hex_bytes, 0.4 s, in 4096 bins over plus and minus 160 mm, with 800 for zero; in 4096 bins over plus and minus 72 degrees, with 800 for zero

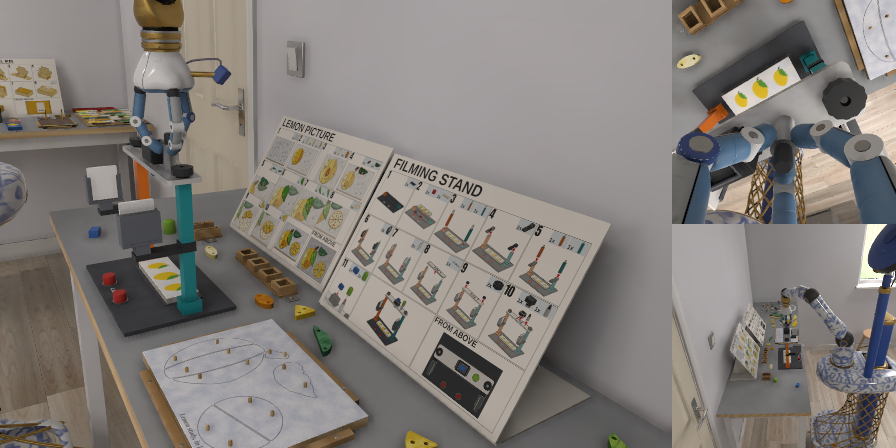R -264 194 901, 0 100 2, -45 2 -89, 14, tips 0 -15 145, 12 7 145, -13 8 145. Base. Camera 476, 1 33 94, 100 -4 0

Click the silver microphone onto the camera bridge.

7F780884C800800800FF98008008008167F47FD800800800800800800
